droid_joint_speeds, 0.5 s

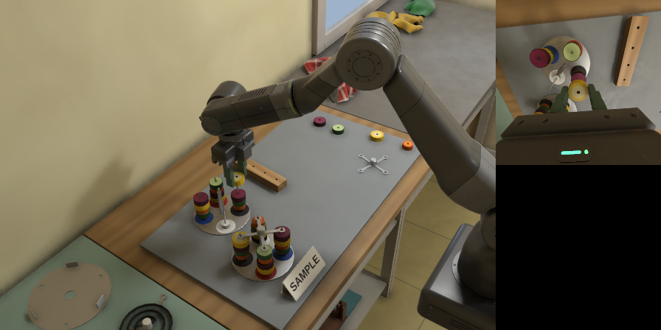R joints -17 51 62 0 67 17, 668 116 129, 0 0 -100, 0 -100 0, 38. Torso joints 449. Base. Camera -3 862 983, 50 -59 -63, -79 -60 -6

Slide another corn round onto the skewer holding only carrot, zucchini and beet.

[0.00, 0.04, 0.03, 0.00, -0.07, 0.00, 0.67, 0.000, 0.000, 0.000, 0.000]
